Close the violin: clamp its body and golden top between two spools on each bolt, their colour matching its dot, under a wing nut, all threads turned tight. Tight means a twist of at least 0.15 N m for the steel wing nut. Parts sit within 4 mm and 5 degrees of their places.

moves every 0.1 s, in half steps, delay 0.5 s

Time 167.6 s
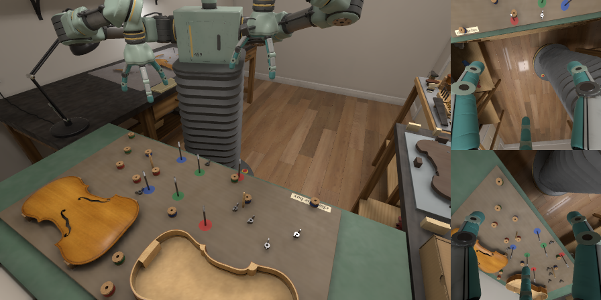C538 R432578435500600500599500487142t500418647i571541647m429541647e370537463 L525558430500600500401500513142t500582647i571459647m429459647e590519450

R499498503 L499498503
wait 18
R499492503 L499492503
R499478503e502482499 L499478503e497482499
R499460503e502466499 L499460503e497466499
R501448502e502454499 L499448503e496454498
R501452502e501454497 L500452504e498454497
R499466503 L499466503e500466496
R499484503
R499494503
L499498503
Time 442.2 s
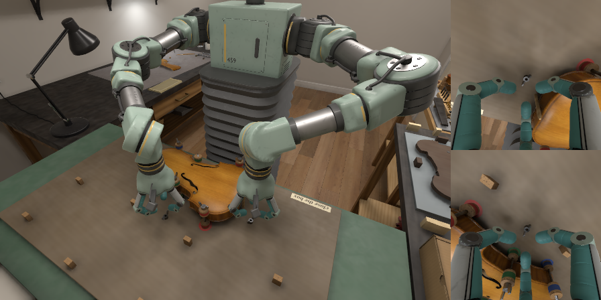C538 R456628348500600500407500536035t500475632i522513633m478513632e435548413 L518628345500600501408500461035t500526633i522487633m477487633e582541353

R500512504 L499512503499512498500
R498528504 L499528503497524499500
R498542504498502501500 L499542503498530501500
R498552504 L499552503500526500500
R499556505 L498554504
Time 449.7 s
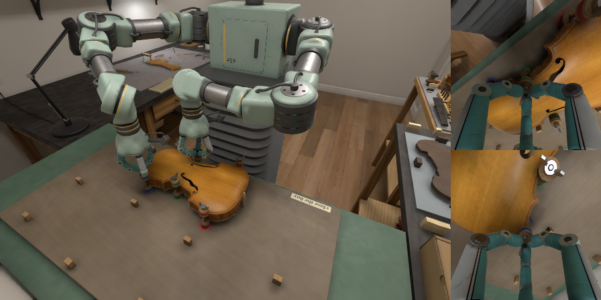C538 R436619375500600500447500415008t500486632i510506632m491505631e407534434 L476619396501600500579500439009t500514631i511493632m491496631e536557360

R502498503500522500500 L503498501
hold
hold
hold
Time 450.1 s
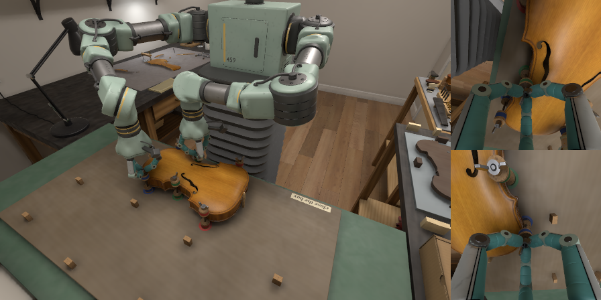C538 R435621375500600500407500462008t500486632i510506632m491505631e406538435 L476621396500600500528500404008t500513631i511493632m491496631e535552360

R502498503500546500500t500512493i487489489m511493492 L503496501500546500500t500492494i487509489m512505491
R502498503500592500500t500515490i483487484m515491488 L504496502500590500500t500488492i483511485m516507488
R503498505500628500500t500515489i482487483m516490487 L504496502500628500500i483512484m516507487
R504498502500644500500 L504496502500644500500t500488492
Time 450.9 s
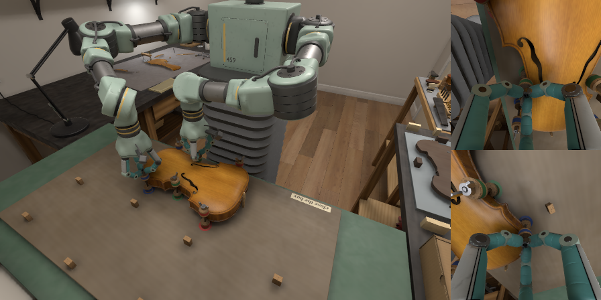C538 R435621375500600500400500503008t500486632i510505632m491506632e405540436 L476621396500600500487500401008t500513631i510493632m491496631e534548360

R504498502500652500500 L504496500498652501500
R504498500500652500500 L504496500498650501500
R504498500500652500500 L503496498500650500500
R504498500500652500500 L502496499500652500500
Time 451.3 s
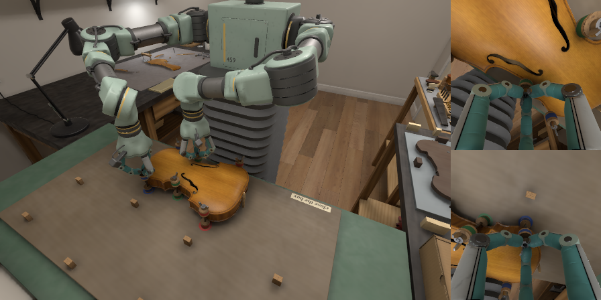C538 R436621376500600500432500574008t500486632i510505632m491506632e405543437 L476621396500600500420500440007t500513631i510493632m491496631e533541360

R503498501500652500500 L502496499500652500500
R502498499500652500500 L501496497500652500500
R502498499499652498500 L501496497500652500500
R502498499499652498500 L499496498500652500500
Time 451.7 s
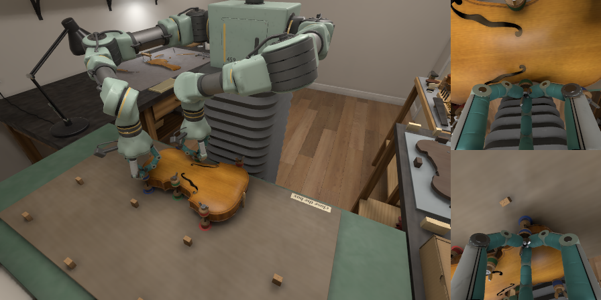C538 R436621376500600500508500600008t500486632i510505632m491506632e404548437 L476621396500600500402500518007t500513631i510493632m491496631e531535361

R500498500499652498500 L499496498498652501500
R500498500500652500500e510544501 L499496498499652503500
R500498500502652499500 L499496498501652502500
R500498500500652500500 L498496501500652500500
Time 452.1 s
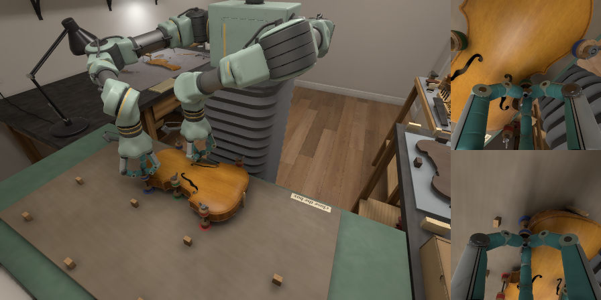C538 R436621376500600500578500563008t500486632i510505632m491506632e405552438 L477621396500600500446500584007t500513631i510493632m491496631e529529363

R500498500499652498500 L498496501500652500500
R499498503500644500500t500512492i485490488m511492491 L498496501498644501500t500491494i487510489m513505491
R500496504500602500500t500504497i494496496m504497497 L499494503498602501500t500497498i495504497m505502497
R500494504500554500500t500499500i501500500m499500500 L500492504498554501500t500501500i501500500m499500500
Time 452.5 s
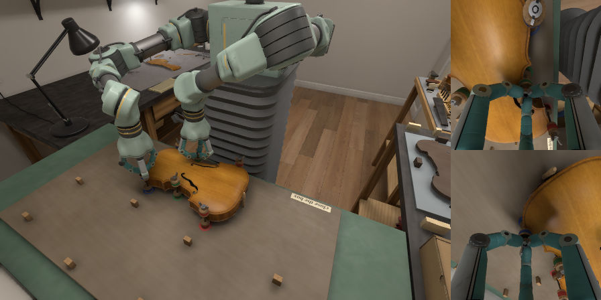C538 R436621375500600499599500486008t500486632i510505632m491506632e405558439 L477621395500600500524500597007t500513631i510493632m491496631e527524364

R501492506500514500500t500498500i502501500m498501500 L501490506500514500500t500502500i502499500m498499500
R500492504500494500500t500496500i503501500m497501500 L501492506500496500500t500503500i503498500m497498500
R500492504500488500500t500496500i503502500m496501500 L502492503500488500500t500504499i503498499m497497499
R500494504500478500500t500488501i512507499m487506499 L502494503500480500500t500513501i510494500m488491500
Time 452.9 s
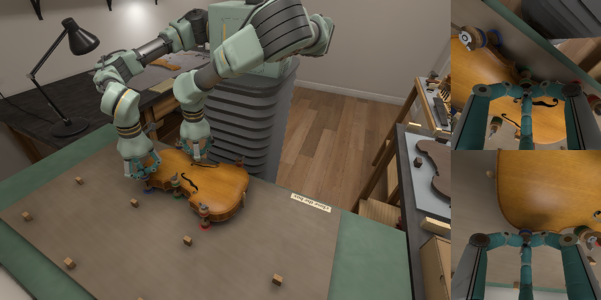C538 R436621375500600500559500419008t500486632i510505632m491506632e407564439 L476621395500600500586500551007t500513631i510493632m491496631e525521366

R501494502500442500500t500491501i514508499m485506499 L502496503500442500500t500514501i510495500m487490500
R501496502500398500500m486506499 L502498503500400500500m490493501
R503498501500364500500t500498499i504502500m495502500 L503500501500364500500t500502500m497497501
R503498501500348500500i499500501m500500501 L504498500500348500500t500498500m500500501
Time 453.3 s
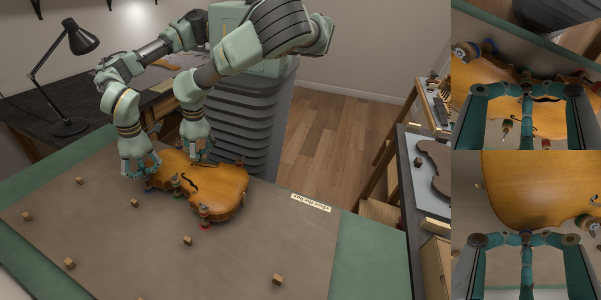C538 R436621375500600500548500412014t500483632i513507633m489508633e407566439 L476621395500600500592500540014t500516632i513492632m487495632e525519367

R504498502500342500500m503499501 L503498501500342500500t500497500
R503496501498340501500 L503498501500340500500
R504496502498340501500i499499500 L503498501500340500500
R504496502500340500500 L504498502500340500500
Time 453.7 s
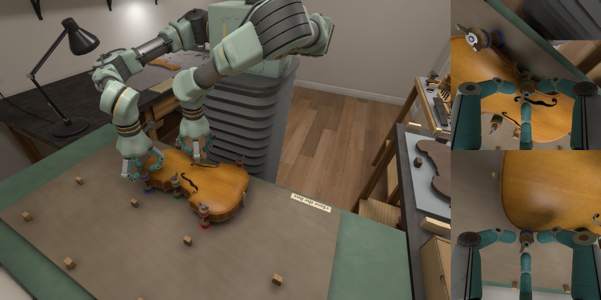C538 R436620376500600500575500433040t500474633i525514632m475514632e406563439 L476620396500600500574500567039t500530633i522487632m476486632e525520366

R503496501500340500500 L503498501500340500500
R503496501500340500500 L504498502500340500500
R503498501500340500500 L503498501498340501500
R503496501498340501500 L503498501498340501500
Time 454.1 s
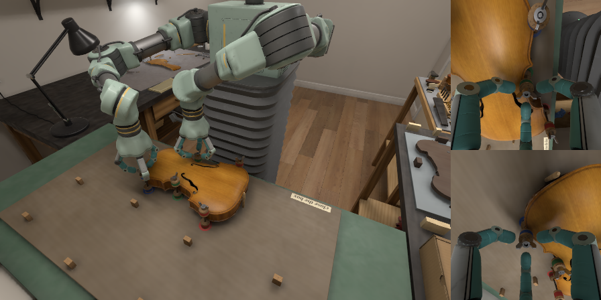C538 R436620375500600500599500512038t500473632i524514633m477514633e405557439 L476620396500600500499500600038t500527632i523486632m476487632e527524365

R501496502498340501500 L503498501498338501500e511536491
R501496502498340501500e506478490 L501498502500338500500
R501496502500340500500 L501498502500338500500
R502498503501340502500 L502498503500340500500
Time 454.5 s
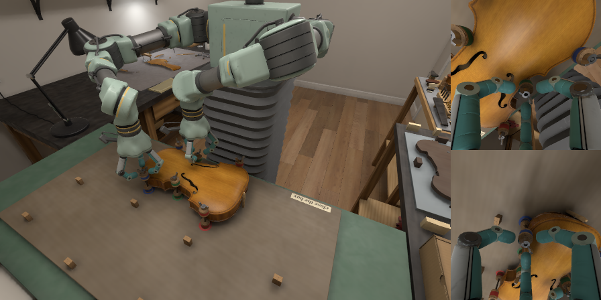C538 R436620375500600500555500583038t500473632i523513633m477514633e404551438 L476620396501600500423500564038t500527632i523486632m476487632e529529363

R501498502501340502500 L504498502500340500500
R503496501498340501500 L503496501500340500500
R503496501500340500500 L503498501500340500500
R504496502500338500500 L503498501500340500500
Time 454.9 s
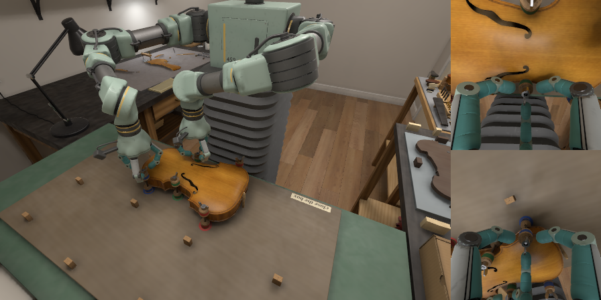C538 R436620375500600499473501596038t500473632i523513633m477514633e405545437 L476620396500600500402500482038t500527632i523486632m476487632e531534361

R501498502500338500500 L503498501500340500500
R502498503500338500500 L503498501500340500500
R501498502500340500500 L501498502500340500500
R503496501498348501500t500504501i496498500m503498500 L502498503500348500500t500496500i497502500m504502500
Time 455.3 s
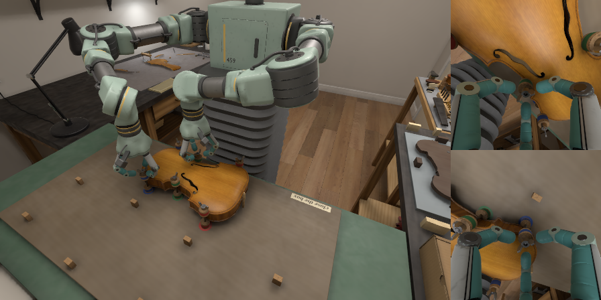C538 R436620375500600500409500542038t500473632i523513633m477514633e405542436 L476620396500600500450500414038t500527632i523486632m476487632e533542360

R501498502500392500500m504497500 L502498503500392500500i496503500
R503498501500442500500t500504500i496498500m504497500 L503500501500442500500t500496500m504502500
R502500503500484500500t500504500i495498500m504497500 L503500501500484500500t500497500i496502500m504502500
R503500501500504500500i496497500m504498500 L501500502498504501500t500497500i496502500m504502500
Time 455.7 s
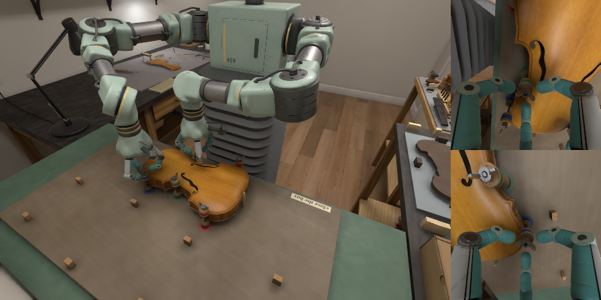C538 R436620375500600500410500457038t500473632i523513633m477514633e406538435 L476620396500600500533500406038t500527632i523486632m476487632e535549360

Rt500503500i496497500m504498500 Lt500497500i496502500m504502500
R501498502t500503500i496497500m504498500 Lt500497500i496502500m504502500
Rt500504500i495498500m504498500 Lt500496500i496502500m504503500
Rt500499500i495498500m504498500 Lt500496500i496502500m504503500
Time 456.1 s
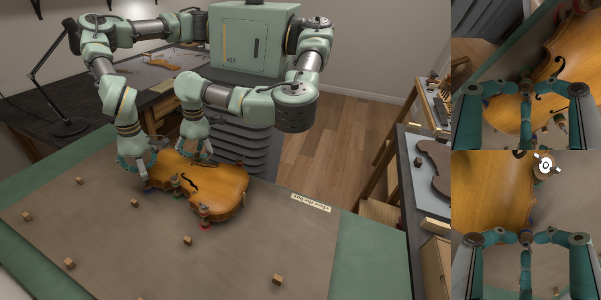C538 R436620375500600500446500416029t500477633i520511633m481511633e407535434 L476620396500600501578500438029t500523632i520489632m480489632e536556360

Ri495498500m504498500 L503498501t500496500i496503500m504503500
Ri498499500m504497500 Lt500496500i501500500m504502500
Ri500500499m504497500 Lt500496500m505502500
R504498502500520500500t500506497i494496495m506497496 L503498501500518500500t500498500m500500499
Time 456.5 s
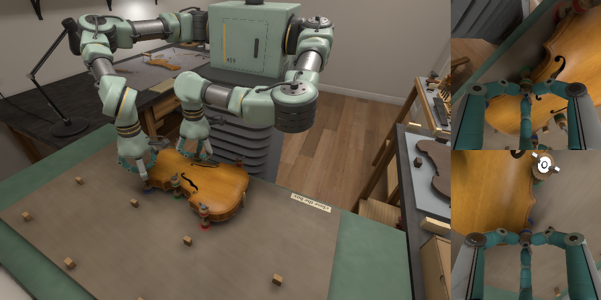C538 R436621375500600500444500417020t500480633i515508633m485509633e407535434 L476621396500600500577500436021t500519633i515491632m485491633e536556360

R504498502500564500500t500511494i487492490m511494490 L503498501500562500500t500497497i492505495m506504495
R504498502500610500500m511494490 L504498502500608500500t500491493i484510489m512508489
R504496502500640500500t500509494i486492489m512493489 L504496502500640500500t500488491i481512485m517510486
R506496503500654500500t500508495i485491488m514494489 L504496502500654500500t500491494i488510491m513507490
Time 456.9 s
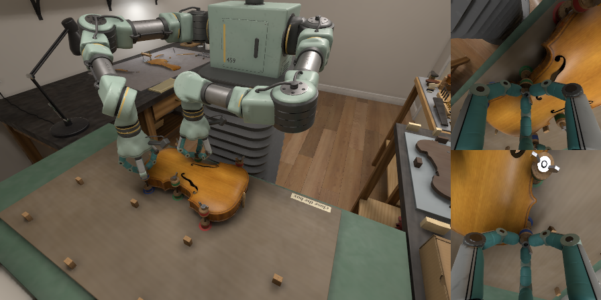C538 R436621375500600500444500417016t500479633i512507634m488506633e407535434 L476621396500600500576500435013t500515633i513492633m488493633e536556360

R506494503500660500500t500509494i483490486m516493487 L504496500500660500500t500489492i487511489m515508488e488442500
R505494501500662500500t500511493i481489484m517493485e498530501 L504496500500662500500t500488491i485512487m516509486
R505494501500662500500 L503496498500662500500t500487490i484512486m517509485
R504494500500662500500 L503496498500662500500
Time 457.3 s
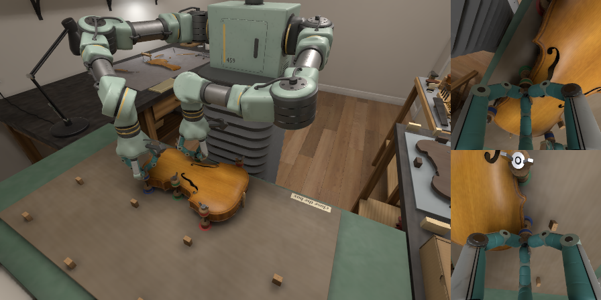C538 R435621375500600500419500441009t500485630i511506632m490504631e406536435 L476621396500600500550500413008t500513632i510492631m491495631e536554360

R504494500502662499500 L502496499500662500500i485512486
R503494498502662499500 L502496499500662500500
R503494498500662500500 L502496499501660502500
R502494499500662500500 L501496497501660502500
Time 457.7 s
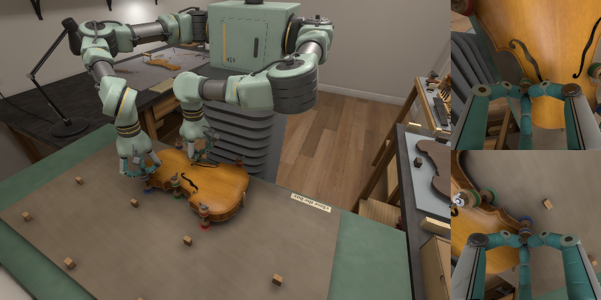C538 R436621376500600499403500523009t500486630i510506632m490503631e405539436 L476621396500600500467500406008t500513632i510492631m491495631e534545360

R502494499499662498500 L499494498501662502500
R501494497499662498500e502540503 L499494498498662501500
R499494498499664498500 L500494500498662501500
R500494500500664500500 L498494501499662503500i485513486
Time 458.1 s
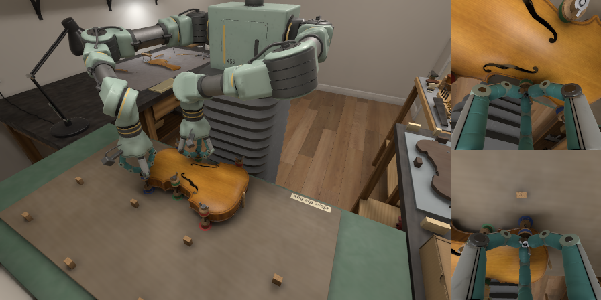C538 R436621376500600500455500589008t500486630i510506632m490503631e405544436 L476621396501600500407501464008t500513632i510492631m491495631e532538361

R500494500500662500500 L498494501500662500500
R498494501500662500500 L498494501500662500500
R498494501498662501500 L498494501500662500500
R499494503498662501500 L499494503500662500500
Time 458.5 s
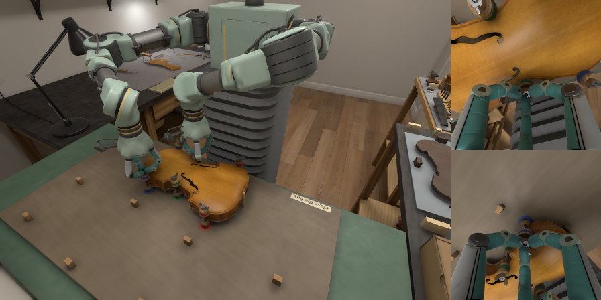C538 R436621376500600500539500592008t500486630i510506632m490503631e405549437 L477621396500600500412500548008t500513632i510492631m491495631e530532362

R499494503498662501500 L499494503500662500500
R499494503500662500500 L499494503500662500500t500487489i486514486
R500494504500662500500 L500494504500662500500
R500494504500644500500t500506496i488493491m512496492 L500494504500642500500t500492494i491508493m511506492
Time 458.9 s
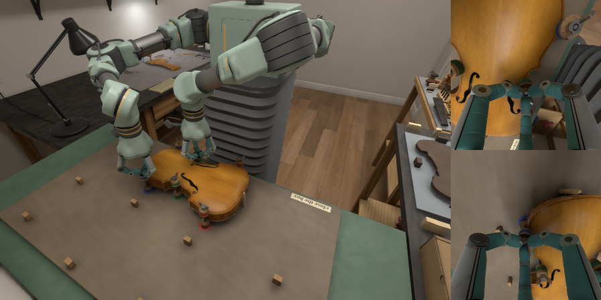C538 R436621375500600500596500529008t500486630i510506632m490503631e405555438 L477621395500600500481500598008t500513632i510492631m491495631e528526364

Rt500501500i497498499m502499499 L500494504500594500500t500498499i498501499m502501499
R501492506498544501500t500499500i501500500m499500500 L502494503500544500500t500501500i501499500m499499500
R503492505498508501500t500497500i502501500m498501500 L502494503500510500500t500503500i502499500m498498500
R503494505500492500500t500496499i503501499m497502499 L502494503500494500500t500504499i504499499m497498499
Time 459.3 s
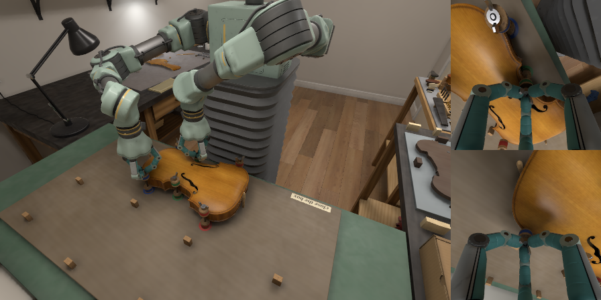C538 R436621375500600500584500445008t500486630i510506632m490503631e406561439 L476621395500600500563500578008t500513632i510493631m491495631e526522366

R503494505500488500500t500493500i506503499m493505500 L502494503500488500500t500506500i507498500m494496499
R502496503500470500500t500487501i511506500m487509500 L504496502500470500500t500511500i514495500m488493500
R503496501500430500500t500490502m489508500 L503496501500428500500t500509501i515495501m490494501
R502498499500388500500t500495501m494505500 L504498500498386501500i510497501
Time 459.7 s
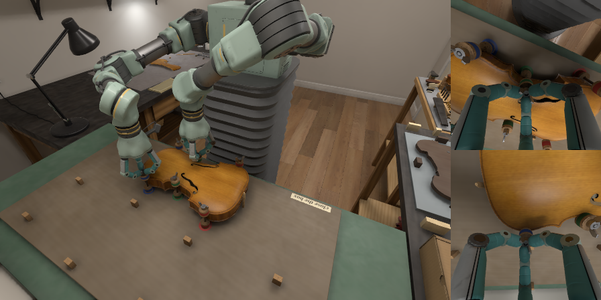C538 R436621375500600500547500412011t500485631i512507633m489504632e407565439 L476621395500600500592500538011t500515633i510491632m489494632e525519367

R503498501501358502500t500500501m498502501 L503498501498358501500t500502500i502499501
R503498501498346501500i501500500 L503498501500346500500e510520489
R503496501498342501500m500500501 L504498502501342502500i498501500
R502496503498340501500e497470495 L503498501500340500500
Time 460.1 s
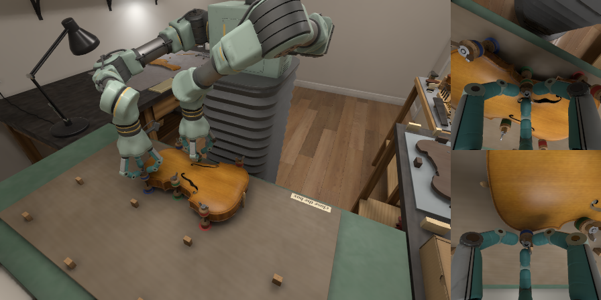C538 R436620376500600500555500417030t500475631i519511632m480510632e406564440 L476620396500600500588499547028t500523632i519488631m482490632e525519367

R502496503501340502500 L504498502500340500500
R504496502501340502500 L503498501500340500500
R503498501501340502500 L503498501500340500500
R503496501500340500500 L503498501500340500500
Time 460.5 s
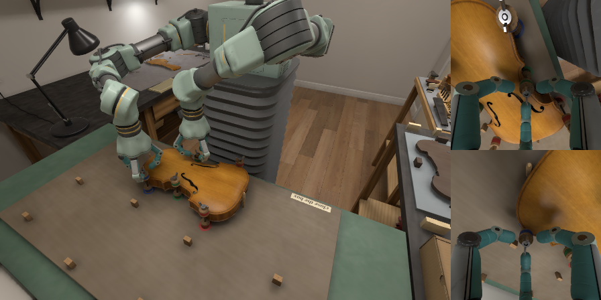C538 R436620375500600500597500475038t500473633i523514633m476513633e405559439 L476620396500600500534500594038t500527632i524486632m477487632e526522366

R503496501500338500500 L504498502500338500500
R501496502500338500500 L503498501498338501500
R501496502498340501500 L502498503498340501500
R501498502498340501500 L503498501500340500500
